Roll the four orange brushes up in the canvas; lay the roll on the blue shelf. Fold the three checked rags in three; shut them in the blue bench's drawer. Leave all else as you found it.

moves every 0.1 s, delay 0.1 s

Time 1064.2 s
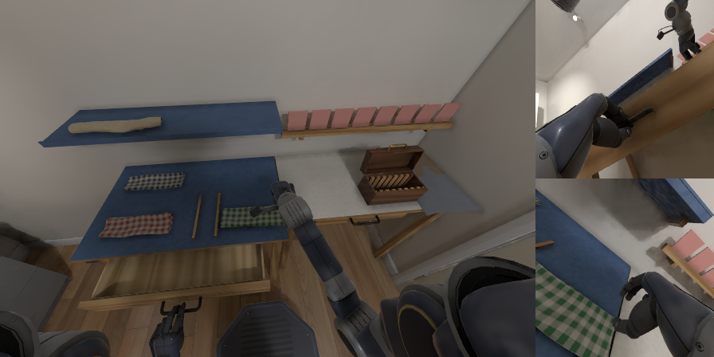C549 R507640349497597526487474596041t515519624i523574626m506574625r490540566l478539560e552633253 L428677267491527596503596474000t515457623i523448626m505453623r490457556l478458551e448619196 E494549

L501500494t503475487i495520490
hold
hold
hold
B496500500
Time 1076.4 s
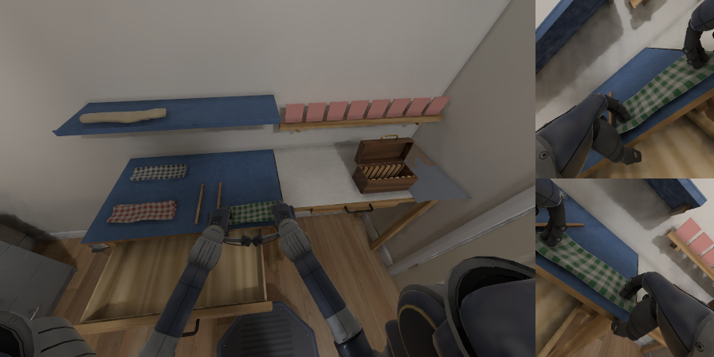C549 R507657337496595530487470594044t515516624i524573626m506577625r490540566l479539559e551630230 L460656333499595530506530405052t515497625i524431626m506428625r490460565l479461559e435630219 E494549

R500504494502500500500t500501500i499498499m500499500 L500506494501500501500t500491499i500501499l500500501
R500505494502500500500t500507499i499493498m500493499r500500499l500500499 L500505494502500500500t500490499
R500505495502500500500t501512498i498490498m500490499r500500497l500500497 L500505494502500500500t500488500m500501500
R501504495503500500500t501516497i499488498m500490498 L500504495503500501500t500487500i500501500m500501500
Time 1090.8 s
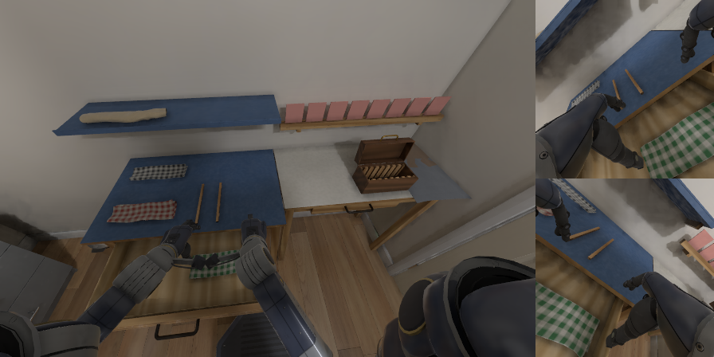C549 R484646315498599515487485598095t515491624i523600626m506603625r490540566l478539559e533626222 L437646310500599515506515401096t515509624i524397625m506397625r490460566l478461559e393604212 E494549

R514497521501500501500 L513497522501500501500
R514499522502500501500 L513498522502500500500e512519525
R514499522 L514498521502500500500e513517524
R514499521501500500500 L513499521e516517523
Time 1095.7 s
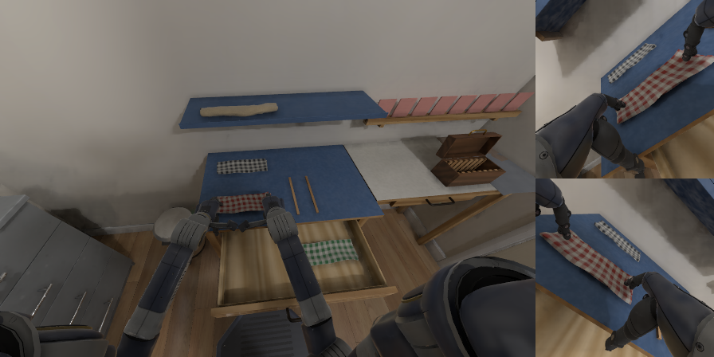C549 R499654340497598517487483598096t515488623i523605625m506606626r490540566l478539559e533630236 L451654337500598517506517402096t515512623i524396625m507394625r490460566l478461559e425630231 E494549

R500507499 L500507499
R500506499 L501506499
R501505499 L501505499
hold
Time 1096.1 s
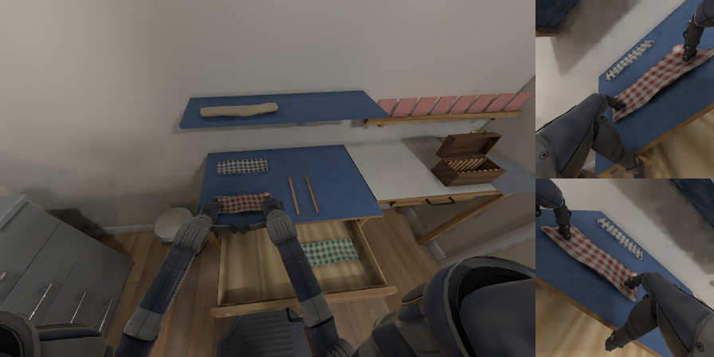C549 R499657340497598517486483598096t515488623i523604625m506606625r490540566l478539559e534630236 L451657337500598518506518402096t515512623i524396625m506394625r490460566l478461559e424629231 E494549

hold
hold
Lm500501501
Li500497499
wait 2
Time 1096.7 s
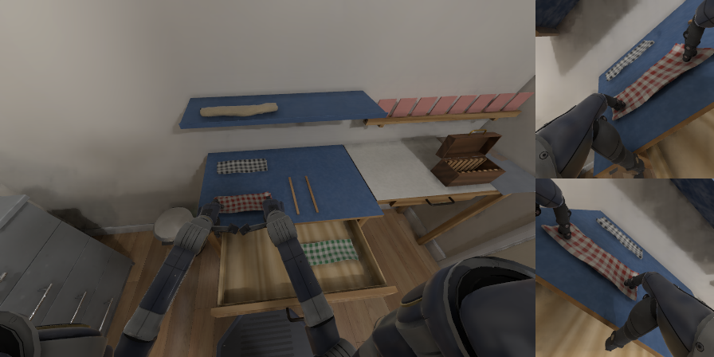C549 R499657340497598518486482597096t515488623i523605625m507607625r490540566l478539559e534630236 L451657337500598518506518402096t515512623i524394624m506393625r490460566l478461559e423629231 E494549

Li500501500
Li500501500
hold
hold
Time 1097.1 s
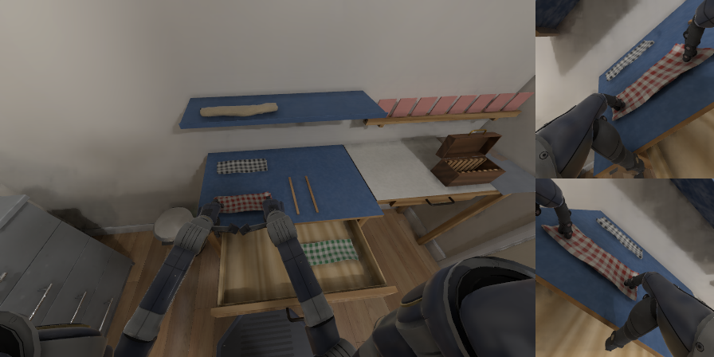C549 R499657340497598518486482597096t515488623i523605625m506607625r490540566l478539559e534630236 L451657337500598518506518402096t515512623i524394624m506394625r490460566l478461559e423629231 E494549

Rm499499500
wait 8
Lm499501500
hold
hold
hold
hold
hold
hold
Lm500501501
Rm500499501
hold
hold
Lm501501500
hold
hold
hold
hold
hold
Rm500499500
hold
Lm500501501
Rm499499500
hold
hold
Lm499501500
Re506502505
Re516504510
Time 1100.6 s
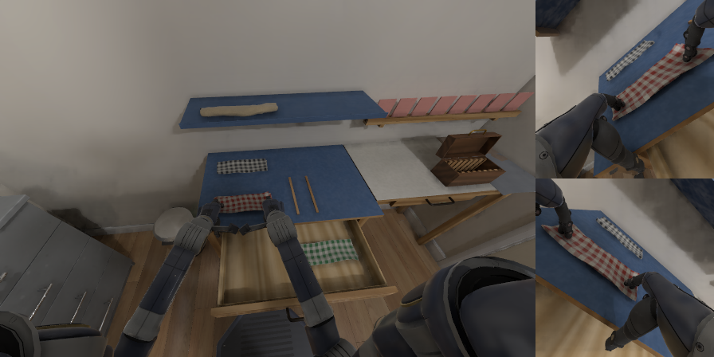C549 R499657340497598517486482597096t515488623i523605625m506607625r490540566l478539559e536631237 L451657337500598518506518402096t515512623i524394624m506394625r490460566l478461559e423629231 E494549

Re521504512
Re519503512
Rt500505501i500498500m500497500e515503511 Lt500496501i500503501m500503500
R500501500500501500500t500515501i500490500m500489500e510502507 Lt500484501i500515501m500511500
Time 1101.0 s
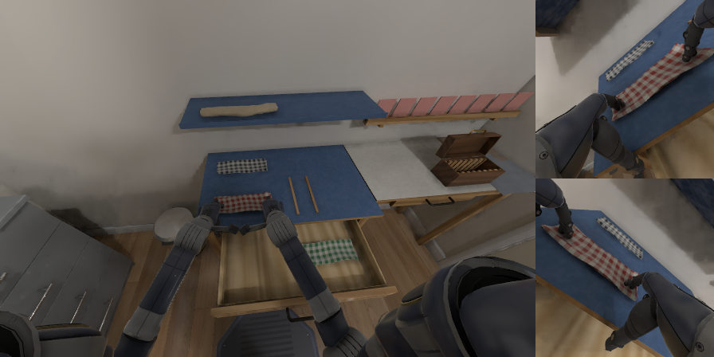C549 R499657340497598518486482597096t515489623i523604625m506606625r490540566l478539559e544632241 L451657337500598518506518402096t515512623i524395624m506394625r490460566l478461559e423629231 E494549

R500501501501501500500t500516501i501489500m500487500 L500501497500500500500t500483501i500516501m500513500
R500502500501500500500t500513500i501490499m500487500 L501502496501500500500t500486501i500514501m500513501
R500502498t500501500i500488500m500487501 L500503495t500501501i500514501m500513501
R501502497500500500500t500499501i500486501m500487501 L500503496500500500500i500514500m500513500
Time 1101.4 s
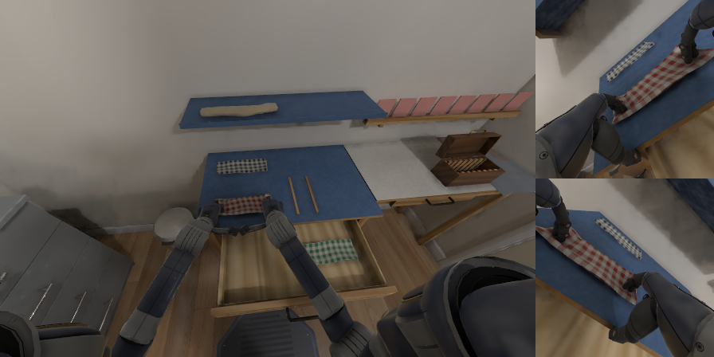C549 R499657341497598520487480597077t515502624i524591625m506595625r490540566l478539559e547633243 L451657336500598521506521402077t515500624i524410626m506405625r490460566l478461559e421628230 E494549

R501502496501500500500t500499500i500486500m500487500 L500503496500500501500m500512500
R501503495i500488500m500488500 L501504495i500511500m500512500
R501504495500500500500t500499500i500488500m500488500 L501504494500499500500t500502499i500512500m500512500
R500504495500500500500i500488500m500488500e521497513 L500504494i500512500m500504500
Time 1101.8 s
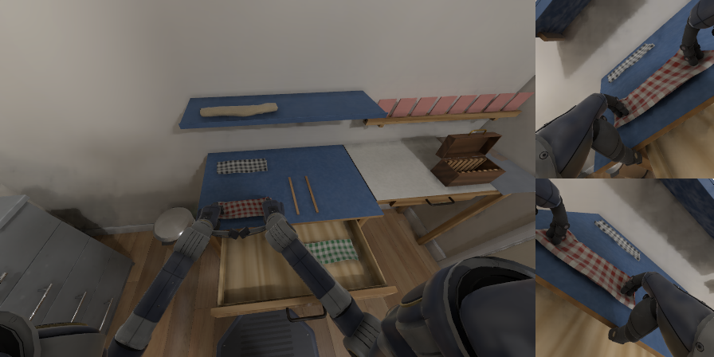C549 R499657340497597523487477596066t515500624i524579626m507583625r490540566l478539559e558632248 L451657335499597524506524403069t515503625i524421626m506417625r490460566l478461559e418627228 E494549

R500504494500500500500i500498500m500488500e519497512 L500505495499500500500t500501500i500512500m500497500
R500505494500500500500t501506500i499499499m499500500r500500499 L500505495500500501500t500494501i499502500m500502500
R501505495500500500500t501500500i499498500m499500500r499500500 L500505494500500501500t500498500m500501500
R501504495500500500500t500507500i500488500 L500505494500500500500t500491500m500510500
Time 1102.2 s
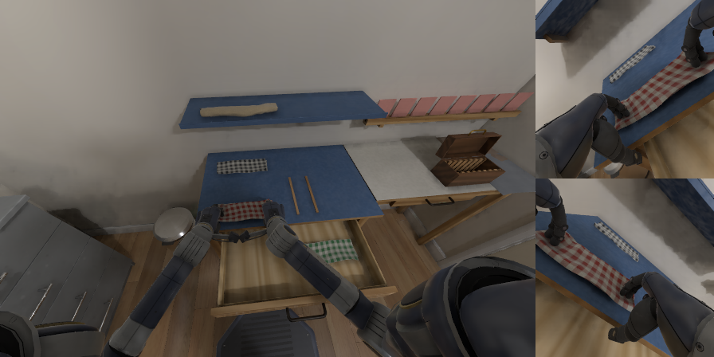C549 R499657338497596526487474596061t515503625i524577625m506581625r490540566l478539559e566631253 L451657333499597526506526404066t515500625i524421626m506418625r490460566l478461559e415626226 E494549

R501504495500500500500t500511500i500488500m500500501 L500504495501500500500t500490499i500502499m500512500
R500504495501500500500i500499499 L500504495501500501500t500489500i500501500m500508501
R500504494501500500500t500511500m500501500r501500500 L500504495501500501500t500488500m500498500
R500504495501500500500t500511500 L500504495501500500500t500488500i500499500
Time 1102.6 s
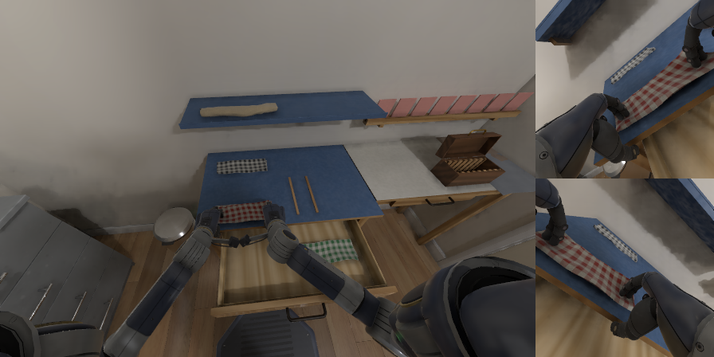C549 R499657337496596529488471595051t515513625i524576626m506581626r490540566l478539559e569630254 L451657332498596529506529405054t515490624i524422626m507420626r490460566l478461559e413625225 E494549

R500503495502500500500t500511500m500499500 L500504494501500500500t500489500
R500502495502500500500t500511500i499500500m500499500 L501502494502500501500t500489500
R500502495502499500500t500504499i499496500m500496500r500500499 L501502495503500501500t500490500i499501500m500501500
R500502495503499500500t501509497i499491499m500491498r500500497l501500498 L500502495503500500500t500499500i499503500m500502500
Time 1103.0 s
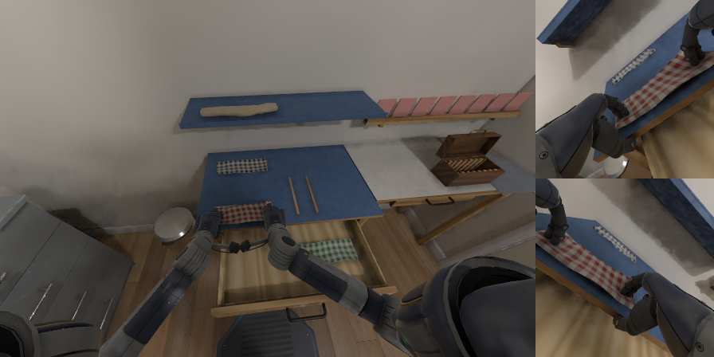C549 R499657335496594533488467594043t515523625i524579625m506583625r490540566l478539559e573629256 L452658330497594533505533406044t515477625i524420626m507417625r490460566l478461559e412623222 E494549

R500501495504500501500t501514496i499488499m500488498 L500501495504500500500t501494498i499507499m500506499r500499498l501500499
R500501495505500501500t501512497r500500497l501500497 L500501496505499501500t501488497i499510499m500510499r500500497l501500497
R500502495505500500500t501510498i500491499m500494500r500500497 L501501495505500501500t501487497i500509499m500509499r500500497
R500502496506500500500t500507499m500496500l500500498 L500501495506500500500t500492498r500500497l501500497
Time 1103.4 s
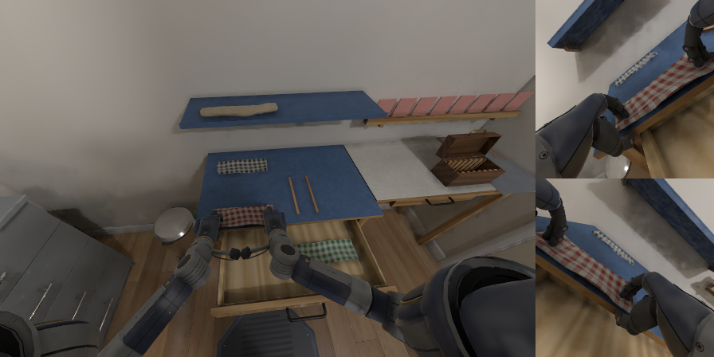C549 R499657333495592540487460591026t516531623i523571625m506573624r491540563l479540557e578627258 L452658329497592540506540409031t516471623i523426625m507423625r490460564l479461557e411622219 E494549

R500502496506500501500t500500501i500496500m500499501r499500497l500500498 L500501495507500500500t500499500i500503500m500502500r500500497l500500498
R500502495507500501500m500499501r499501498 L501501495508500501500t499500500i500502500m500501500l500499498e499496490
R500502494509500501500t500501500i500496500m500498500l500501499 L501502495509500501500t500500501i500502500m500501500r500499498
R500502493511500501500t500503499i500495499m500496499e507494512 L500502494511500501500t500498500i500503500m500502500
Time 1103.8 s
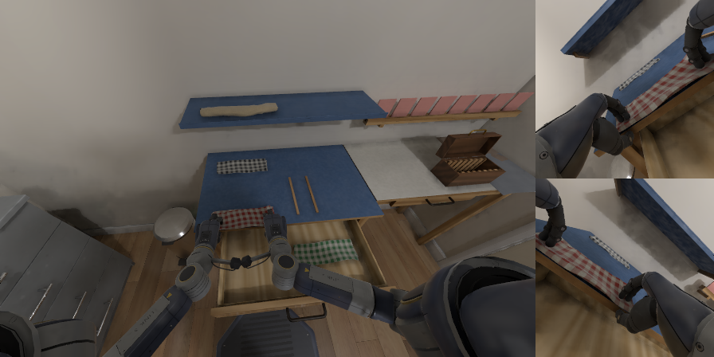C549 R500658331494586551488448585022t516533623i524568625m506571625r490541560l479540554e582625259 L452658327496585552505552415024t515467623i524429625m507426624r490460561l479460554e410619213 E494549

R500502493513500501500t499496501i500499500m500499500r500500503l500500502e505495515 L500501493513500502500t500505502i500499501m500500501r500499502l500500502
R500502493515500501500t499499502i500495500m500493501r500499507l500499505e501496514 L501501493514500502500t500501502i500507501m500507501r500501506l500501505
R500502493517500501500m500491501e498497515 L501502493516500502500t500500501i500510500m500511500
R500502494516500502500i500495500m500495500e495499512 L502502495516500501500t500497500i500507500m500511500
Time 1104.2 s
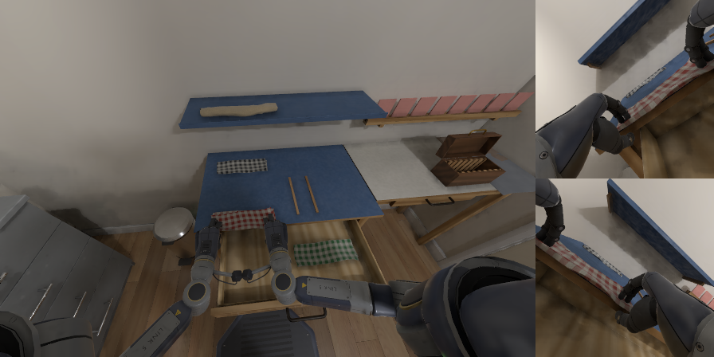C549 R500658329493571570489430571018t515532625i524565626m506565626r490540565l478539559e583623266 L452658325493572569503569428020t515469625i524434626m507433626r490460565l479461559e410618210 E494549

R499502496513500502500t500502499i499499499e494502505 L502502496514500501500i500506499m500506500
R499501497508500501500t501508498i499496499m500496498r500501499e496502501 L501501497509500501500t500496499i499505499m500501499
R500498496t501512496i499493498m500493497r500500497l501500497 L501498497t500499500i500503499m500502499
Rt501514495i499492498m499492497 L501498497i499503499m500503499
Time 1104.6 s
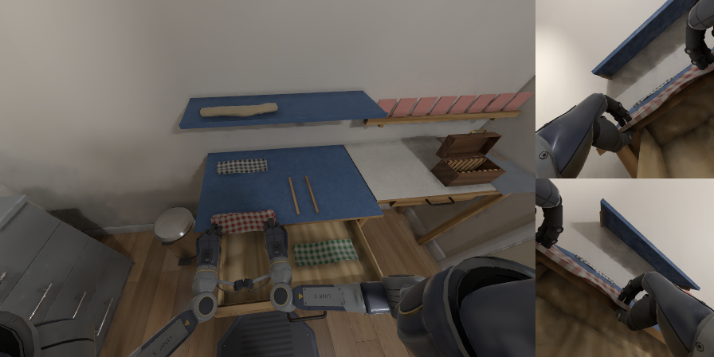C549 R500658328491562578491421561006t516539623i523560625m507561624r490540565l478539558e581623268 L452658323493562578502579438012t515465624i524438626m507437625r490460566l479461559e408618212 E494549

Rt501508497i499495499m499496499r500500497 L500499498500500500500
R500500499t500503499i500497499r500500497l501501498 Lt500501500
Rt500501500i500498500m500499500r500500497l501501498 L500499500i500501500
Rt500500501r500500497l500500498
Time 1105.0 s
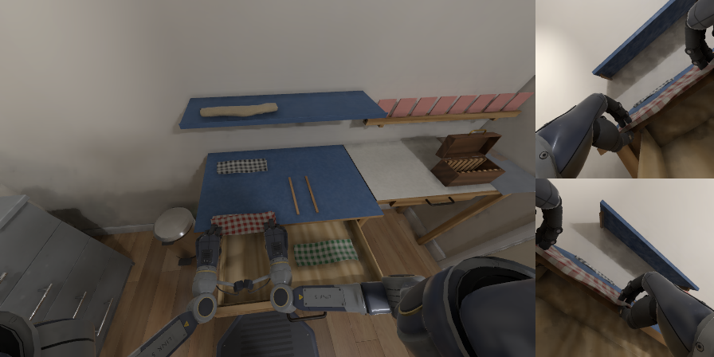C549 R500658328492562578491421561001t515543622i523559624m506559624r490540561l479540555e581623268 L452658323493562578502579438012t515467624i523440625m507440625r490460566l479461559e408618212 E494549

Rt500499501i500499500r500500497l500500498 Lt500498500i500502500
R500499500501500500500t501505499i499496499m500497499r500501497l500500498 L500499500502500500500t500495500i500505500m500504500
R500498500502500500500t501509496i499494498m500495498l500501498 L500498501505500500500
R500497500i499494498m500495498 L501498501505500500500t500495500i500505500m500504501
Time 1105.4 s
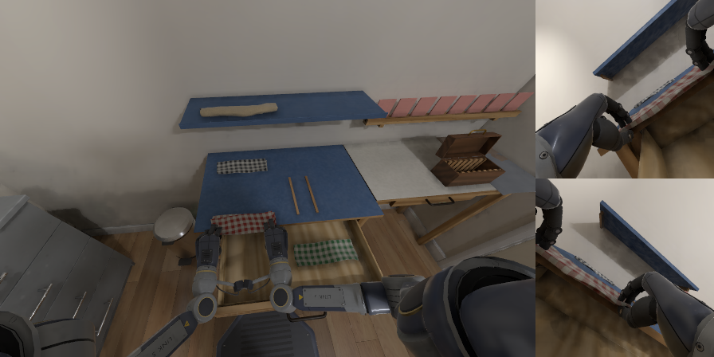C549 R499657328492561579491421560000t516543622i523558625m506558624r490541558l479540552e581623268 L452657324493559581502581441005t515463625i524443626m507442625r490460566l479461559e408618213 E494549

R500497500t501508497r500501499l500501499 L500498500t500495500i500506500m500504500
Rr500501499l500501499 L500498499t500495500i500506500m500505500
Lt500493500i500507499m500506500
Rr499501499 Lt500492499i499508498m499507499
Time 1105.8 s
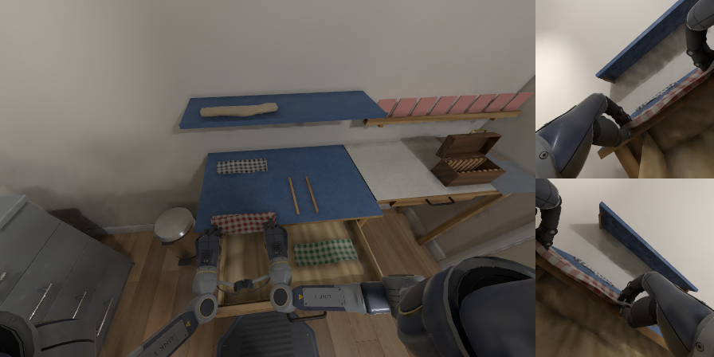C549 R499656328492561579491420560000t516543622i523557624m506558624r490542557l478542551e581623268 L452656324493557582503582443001t515462626i525447627m507445627r490460566l479461559e408618214 E494549

Lt500496499i499504499m499508499
Rr500501499 Lt500490497i498507498m499506497
Rr500501499 Lt501483494i497509496m499508495r500499498l500500498
Lt502477492i496512496m499510494r500500497l501500497
Lm499511494
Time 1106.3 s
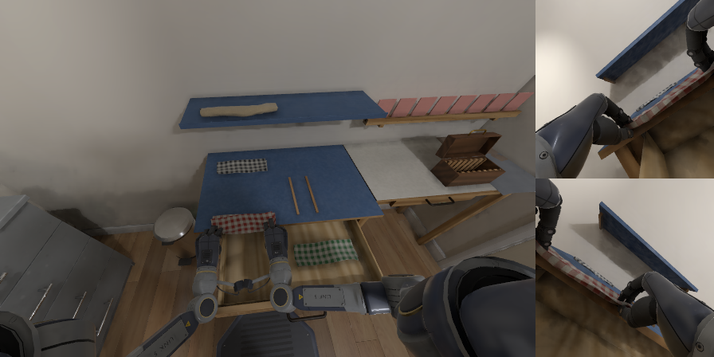C549 R499657328492560579491420560000t516543622i523557624m506558624r490543556l478542551e581623268 L452656324493557582503582443000t515462626i525448626m507446627r490460566l479461559e408618214 E494549

Lr500500497l501499497
Lr500500497
Ll500500498
Lr500500497l500500498
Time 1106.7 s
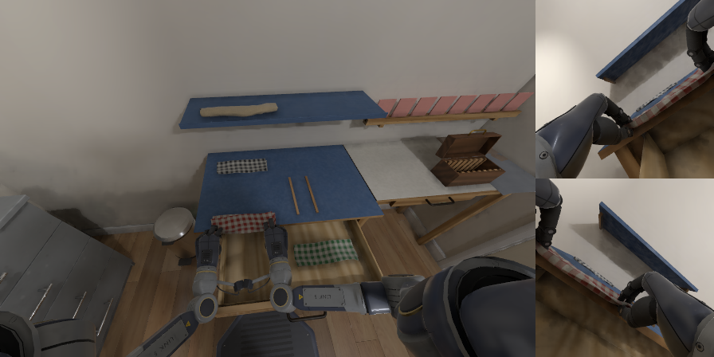C549 R499657328492560579491420560000t516543622i523557624m506558624r490543556l478542551e581623268 L452656324493557582503582443000t515461626i525448626m507446627r491460561l479460555e408618214 E494549

Ll500500498
Lr500499497l500499498
hold
Lr499499498l500499499
